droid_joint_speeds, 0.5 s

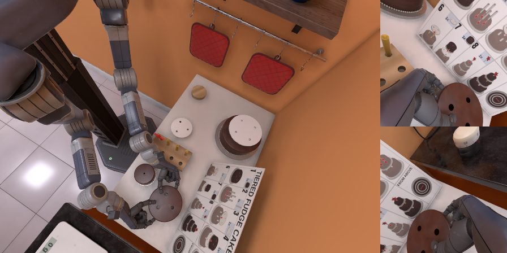R joints 34 -10 17 103 37 -58 47, 403 -405 80, 75 46 -48, 23 -86 -46, 38, tips 15 11 124, 14 84 125, 6 43 74, -10 40 66, -21 39 59. L joints -70 33 16 55 -36 -45 135, 439 -305 76, 24 -84 -48, -74 -48 47, 37, tips 15 -12 125, 14 -84 126, 6 -43 74, -10 -40 66, -21 -39 59. Torso joints 636. Base. Camera 461 -346 851, -1 40 -92, 96 25 10

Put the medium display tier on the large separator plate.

[-0.18, 0.02, -0.31, 0.34, -0.46, -0.09, 0.67, 0.65, 0.000, 0.000, 0.000, 0.002, -0.004, 0.000, 0.000, 0.000, 0.000, 0.000, 0.000, 0.000, 0.000, 0.000, 0.000, 0.13, -0.12, 0.14, 0.54, 0.38, -0.26, -0.61, 0.65, 0.000, 0.000, 0.000, 0.000, 0.004, -0.002, 0.000, 0.000, 0.000, 0.000, 0.000, 0.000, 0.000, 0.000, 0.000, 0.000, 0.000, 0.000, 0.000]
